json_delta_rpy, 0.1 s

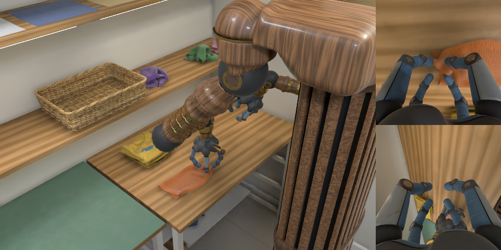R 517 -360 230, 57 0 -82, -58 71 -41, 49, tips 0 -35 179, 34 0 179, 0 34 179, -35 0 179. L 519 -120 27, 0 -4 -100, -65 76 -2, 49, tips 0 36 178, 32 0 177, 0 -33 177, -36 0 177. Base. Camera -407 936 1196, 59 -59 -55, -72 -69 -3

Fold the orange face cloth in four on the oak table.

{"left": {"grip": 0.09, "thumb": {"thumb_x": 0.0, "thumb_y": -1.8, "thumb_z": -0.4}, "index": {"index_x": -2.0, "index_y": 0.0, "index_z": -0.5}, "middle": {"middle_x": 0.0, "middle_y": 2.9, "middle_z": -0.7}, "ring": {"ring_x": 2.5, "ring_y": -0.4, "ring_z": -1.2}}}
